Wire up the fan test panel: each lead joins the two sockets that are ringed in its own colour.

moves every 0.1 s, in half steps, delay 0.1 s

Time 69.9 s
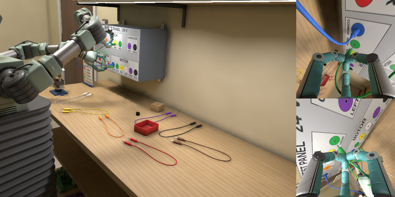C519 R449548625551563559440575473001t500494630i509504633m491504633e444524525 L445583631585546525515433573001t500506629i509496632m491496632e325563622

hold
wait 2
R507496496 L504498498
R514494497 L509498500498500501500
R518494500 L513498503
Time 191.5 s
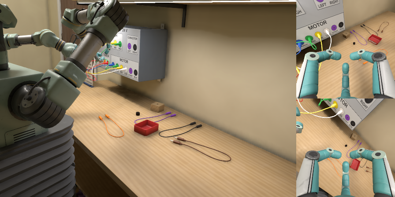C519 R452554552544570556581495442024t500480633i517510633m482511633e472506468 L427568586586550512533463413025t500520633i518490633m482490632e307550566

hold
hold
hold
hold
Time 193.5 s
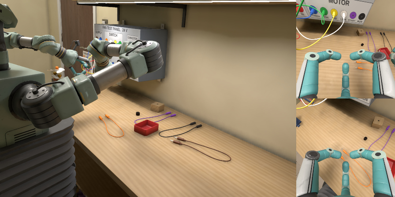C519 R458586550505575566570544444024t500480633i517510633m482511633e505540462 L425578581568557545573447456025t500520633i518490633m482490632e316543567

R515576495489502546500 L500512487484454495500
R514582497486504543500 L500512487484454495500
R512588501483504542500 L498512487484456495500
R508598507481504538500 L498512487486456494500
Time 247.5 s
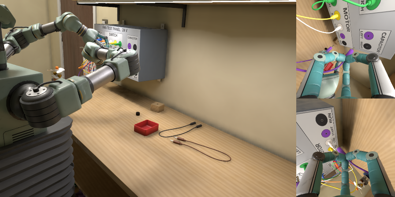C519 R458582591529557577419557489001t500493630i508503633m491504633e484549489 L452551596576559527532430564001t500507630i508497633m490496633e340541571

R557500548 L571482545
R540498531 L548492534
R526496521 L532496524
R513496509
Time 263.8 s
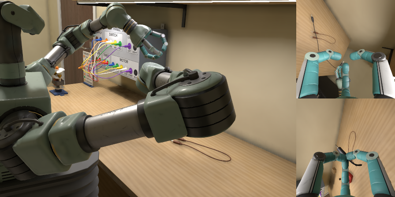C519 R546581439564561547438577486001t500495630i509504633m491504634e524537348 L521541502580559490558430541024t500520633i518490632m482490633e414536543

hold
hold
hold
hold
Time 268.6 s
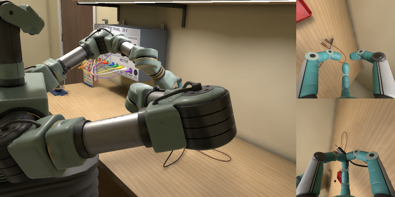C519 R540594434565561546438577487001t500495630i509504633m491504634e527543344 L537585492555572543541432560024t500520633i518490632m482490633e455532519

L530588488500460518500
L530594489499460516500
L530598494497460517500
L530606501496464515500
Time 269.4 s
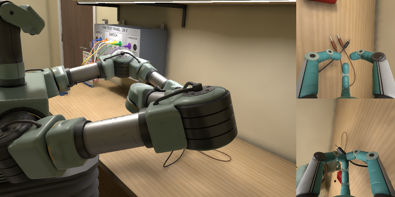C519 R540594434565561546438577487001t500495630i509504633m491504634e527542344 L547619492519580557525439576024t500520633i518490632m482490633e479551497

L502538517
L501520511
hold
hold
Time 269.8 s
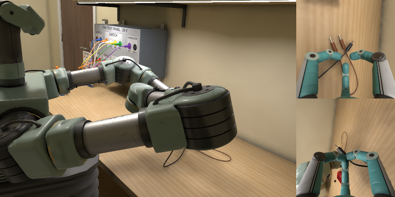C519 R540594434565561546438577487001t500495630i509504633m491504634e527542344 L548626495518580557523440576024t500520633i518490632m482490633e480557497

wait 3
R498498501 L496496502
hold
R496500502
R496498502
R496498502
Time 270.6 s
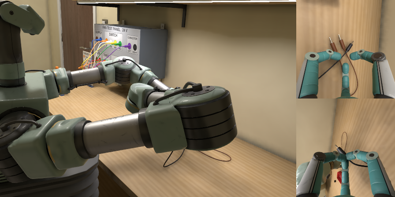C519 R540594434565561546438577487001t500495630i509504633m491504634e527543344 L548626495518580557524440576024t500520633i518490632m482490633e480558498

hold
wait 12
L505508511500494500500
L513518522500488500500
L520532532500480500500
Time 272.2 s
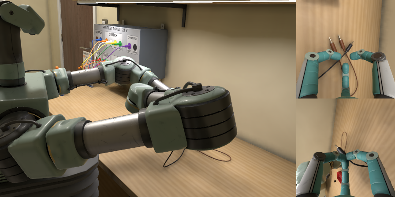C519 R540594435565561546438577487001t500495630i509504633m491504634e527543344 L548626496517580558522440577024t500520633i518490632m482490633e480558497

L522536536500476500500
L516536532500480500500
L510530529502486499500
L503522521
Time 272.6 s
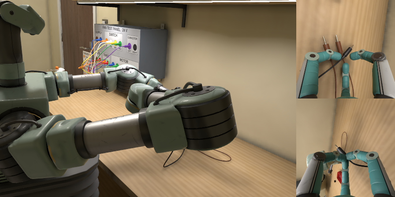C519 R540594435565561546438577487001t500495630i509504633m491504633e527543344 L552633501510580559513440579024t500520633i517490632m482490633e483565493

L499520516t500496500i497500501m503502500
L498518510t500495500i497499502m504503500
L496516506t500495500i497497503m504503500
Lt500495500i497497503m504502500
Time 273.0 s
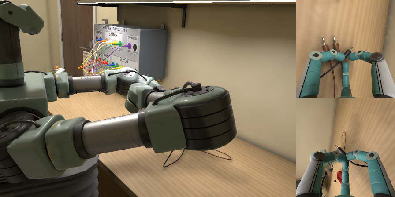C519 R540594434565561546438577487001t500495630i509504633m491504633e527543344 L553634504508580560512440579015t500516633i513498630m485492633e484568491

Lt500495500i496496503m504502500
Lt500495500i497496503m505502500
Lt500495500i496496503m504502500
Lt500495499i497497503m500500499
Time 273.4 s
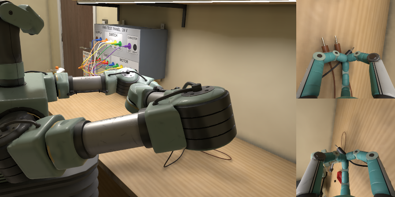C519 R540594434565561546438577487001t500495630i509504633m491504633e527543344 L553635504509580560512440579005t500510633i508500630m489494633e484568491

Lt500494499i497497503
L496502504t500494499i496498502m498499500
L496496504t500498498i499497501m501501500
L495486503t500496496i497499499m504502498
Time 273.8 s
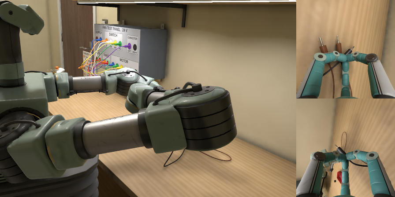C519 R540594434565561546438577487001t500495630i509504633m491504633e527543344 L553634503509580560512439579003t500508635i507499632m489494632e484568491

L495472503t500496496m504503498
L496452502i497500499m503502499
L496432500
L495412498t500497498
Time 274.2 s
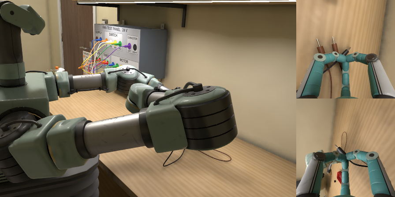C519 R540594435565561546438577487001t500495630i509504633m491504633e527543344 L553630504509580560511439579000t500507633i507497632m492496631e483565492

L495392498
L495380498498510496500i498500499
R497496504 L491378495496520493500t500498498
R498486510 L488384495496532487500
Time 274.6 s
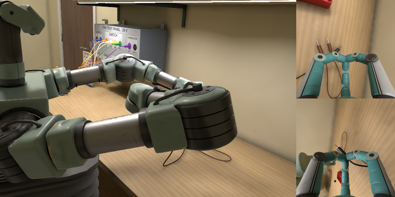C519 R540594434565561546438577487001t500495630i509504633m491504633e527543344 L553613503511580559513440579000t500507633i507496632m492496632e481554493

R496474524504502503500 L486394494495536485500
R499466547510506506500e501486538 L486408494496540484500
R499462570517510512500 L488416493495542485500
R501462589524516517500 L488424493494542483500
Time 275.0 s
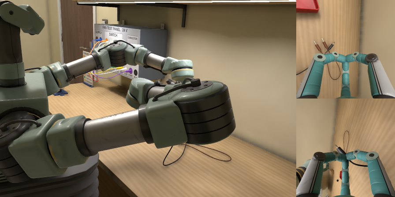C519 R540590439565561546436576490001t500495630i509504633m491504633e527541347 L551595502530579553524440576000t500507633i507496632m492496632e473542503

R500464596530520521500 L488426493494542483500
R500466600532522524500 L487430491496542482500
R500466598534520523500 L486430489496542482500
R501468597531518522500 L485432487494542483500
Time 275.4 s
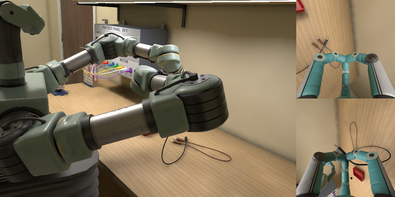C519 R541585456563561549427567510001t500495630i509504633m491504633e528542359 L550583500549577541537439570000t500507633i507496632m492496632e463537514

R501470593528516520500 L485432487494542483500
R501474578521512514500 L485434487495542485500
R498480559513508509500 L484432486496542482500
R499486534 L483430484496542482500
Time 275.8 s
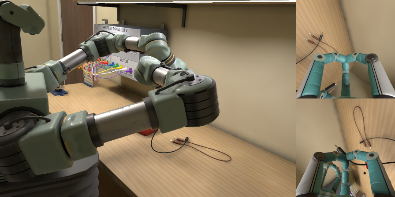C519 R541580471560560553422556526001t500495630i509504633m491504633e528545372 L548572498565572524547437562000t500507633i507496632m492496632e453536523

L480430478496542482500i498500499
L479428475496542482500
L476426469495542485500
L471426463495540485500
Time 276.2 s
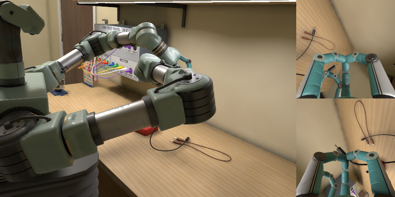C519 R541579474560559553421555528001t500495630i509504633m491504633e527545376 L546560494576565505554433551000t500507633i507496631m492496632e446537530

L468432458496536487500
L470446457496526488500
L475460463498518492500
L483476475
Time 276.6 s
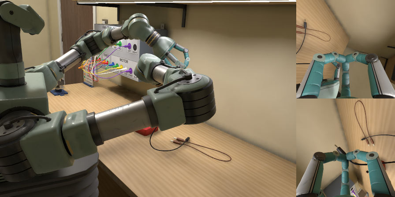C519 R541579474560559553421555528001t500495630i509504633m491504633e527545376 L541550488579560488558430542000t500507633i507496631m492496632e441538533

hold
hold
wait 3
R498496496 L500498496
R499496494
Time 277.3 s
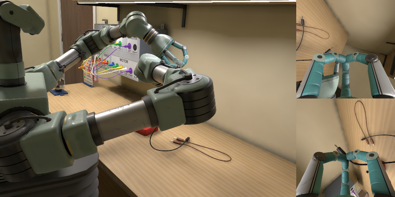C519 R541579474560559553421555528001t500494630i509504633m491504633e527545376 L539548486580559486559430540000t500507633i507496631m492496632e440538533

Re499496498
hold
hold
hold
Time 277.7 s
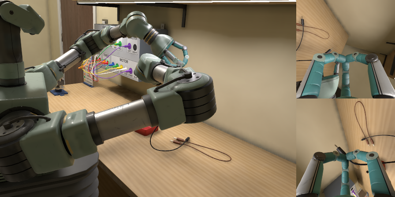C519 R541579474560559553421555528001t500494630i509504633m491504633e527544376 L540548485580559486559430540000t500507633i507496631m492496632e440538533

hold
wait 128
Ri485492488
hold
hold
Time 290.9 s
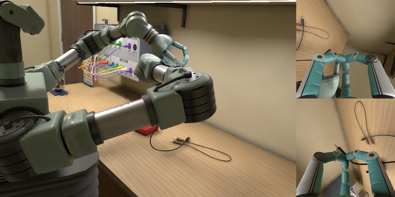C519 R541579474560559553421555528000t500494630i509504633m491504633e527544376 L540548485580559486559430540000t500507633i507496631m492496632e440538533

hold
Rm515492487
hold
hold
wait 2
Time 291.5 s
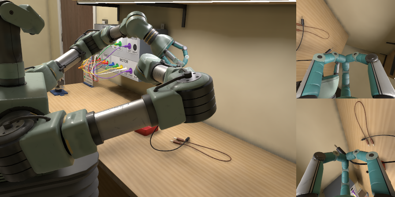C519 R541579474560559553421555528000t500494630i509504634m491504633e527544376 L540548485580559486559430540000t500507633i507496631m492496632e440538533

hold
R501484484
R502468468
R506446445500498500500 Lt500499498
R507432428501496502500 L499500494
R510418412500494500500 L500512487501496502500t500502499i502498500m499499500
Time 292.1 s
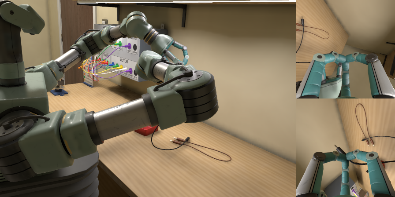C519 R542575470560559553421555528000t500494630i509504634m491504633e527542371 L540548485580559486559430540000t500507633i507496631m492496632e440538533

R512410403500492500500 L502530477504492503500t500509500i507495501m494496501
R512404398500490500500 L504552462506484504500t500513500i511493501m491495501
R513404395500488500500 L504570454509476505500
R513412391500488500500 L505580446512468507500
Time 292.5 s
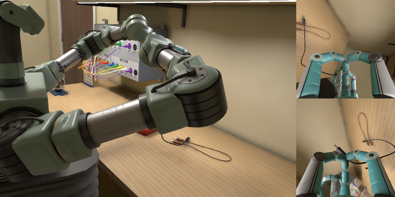C519 R544561455558559556420555525000t500494630i509504634m491504633e526537355 L540552483580560490558430542014t500516633i512492632m488493632e442538532

R515422386500488500500 L506582445513464509500
R517444376500488500500 L507578447514460511500m499499500
R518470369500488500500 L506574450513458513500
R518504369500488500500e468550373 L506570453512458514500t500499500i500501500
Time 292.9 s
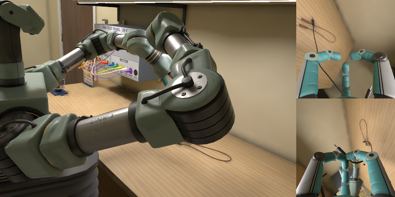C519 R546548436554559560418555519000t500494630i509504634m491504633e522536335 L541567475577564510553429547025t500521633i518489632m483491633e452534523

R516534374500488500500e463564376 L505570455510458515500
R514562384500486500500 L506570457510458515500
R512580394500488500500 L506570457509458518500
R511590401500488500500 L506568459507458519500
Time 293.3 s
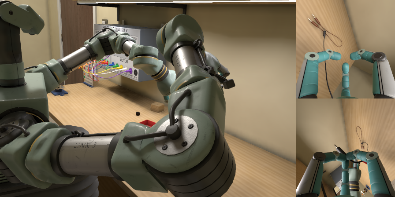C519 R549552414549559564417555513000t500494630i509504634m491504633e516546313 L542579467566569531546431555024t500520633i518490632m483490633e465531507

R511594405498490501500 L506570459504458518500
R509596406498490501500 L506574462502458517500
R509594411500492500500 L506578462500460518500
R507582420500492500500 L507584465500460518500
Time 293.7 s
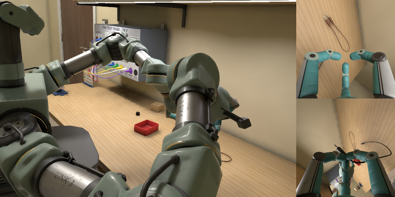C519 R552568397545560567417555507000t500494630i509504634m491504633e506560297 L544592461548573548538433563024t500520633i518490632m483490633e476534489

R507566434 L508592467497460517500
R505548451 L511602477496462515500
R502532468 L512606488495466513500
R498516483 L511598504495476509500
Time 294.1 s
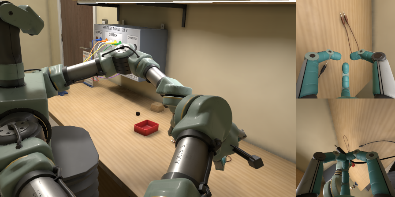C519 R553581385542559568416555505000t500494630i509504634m491504633e496567287 L545607455528578557529437572024t500520633i518490632m483490633e484544474

R497506495 L507580514497486504500
L505558520498494501500
R496496502 L502538517
L501520511
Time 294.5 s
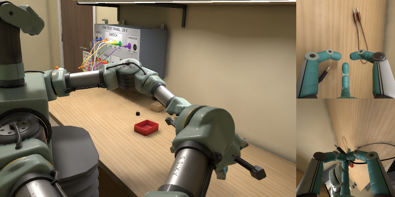C519 R553583383542560568416554504000t500494630i509504634m491504633e494568285 L547623456518580558523440576024t500520633i518490632m483490633e487556470

L498506505
hold
hold
hold
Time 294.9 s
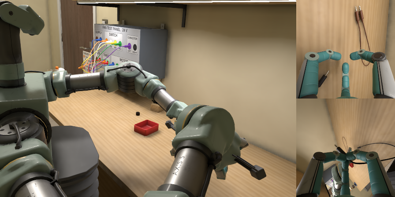C519 R553583383542560568416554504000t500494630i509504634m491504633e493568285 L547626457518580558523440576024t500520633i518490632m483490633e488558471

hold
hold
R498498505 L497496504
R496498506
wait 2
L496498502
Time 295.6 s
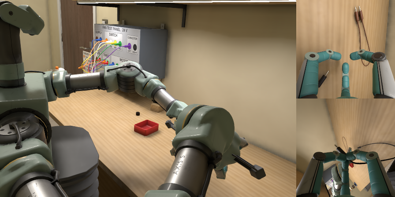C519 R553583383542560568416554504000t500494630i509504634m491504633e494568285 L547625458518580558523440576024t500520633i518490632m483490633e488558471

hold
hold
hold
hold
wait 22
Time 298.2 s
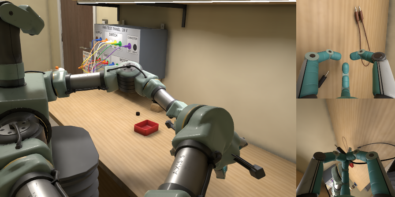C519 R553583383542560568416554504000t500494630i509504634m491504633e494568285 L547626458518580558523440576024t500520633i518490632m483490633e488558471

hold
hold
hold
hold
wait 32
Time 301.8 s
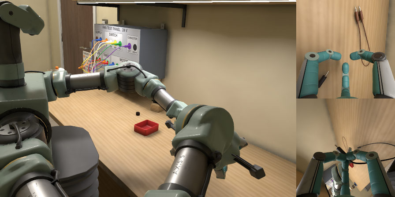C519 R553583383542560568416554504000t500494631i509504634m491504633e494568285 L547626458518580558523440576024t500520633i518490632m483490633e488558471

hold
hold
hold
hold
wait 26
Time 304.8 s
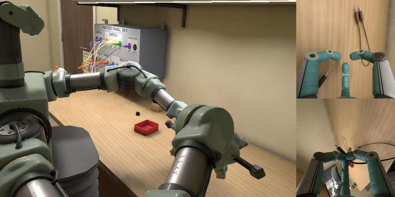C519 R553583383542560568416554504000t500494631i509504634m491504633e494568285 L547626458518580558523440576024t500520633i518490632m483490633e488558471

R496496502 L496496502
R496496506500498500500 L495496507 B500499499
R495496512 L493496512 B500497498
R494496519 L489498519500498500500 B500495497
R493498526500498500500 L487498524 B500492495
R492498533 L485498532500496500500 B500490494
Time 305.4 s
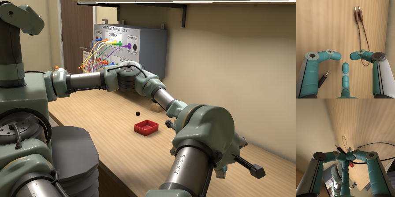C519 R553583383542560568416554504000t500494631i509503634m491504633e495568285 L547625458518580557523440576024t500520633i518490632m483490633e488557471

R491498540499496498500 L482496540 B499489493
R490496547500496500500 L478496546500496500500 B499488492
R486496554500494500500e535488530 L475496553500496500500 B499486490
R485496559 L475496557500494500500 B500485490
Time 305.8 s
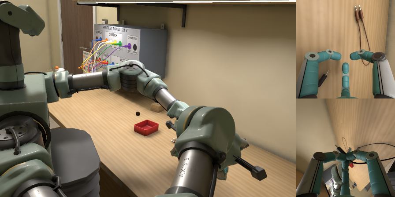C519 R554583382542560568416555504000t500494631i509503634m491504633e498567282 L547626457518580558524440576024t500520633i518490632m483490633e490556472

R487498560500496500500 L476498559 B500484490
R486496563500496500500 L473498562500494500500 B499484489
R485498565499494498500 L471498563500494500500 B499483488
R484496566499494498500 L469496564500494500500 B499483489
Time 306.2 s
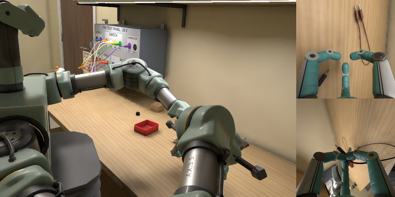C519 R554583382542560568416554505000t500494631i509503634m491504633e503565279 L547626457518580557524440576024t500520633i518490632m483490633e492555473

R484496566500494500500 L471496563500494500500 B499483489
R487498564500494500500 L473498562 B499484489
R486496563 L474498560500496500500 B500485489
R486496558500496500500 L475498557500494500500 B500486491
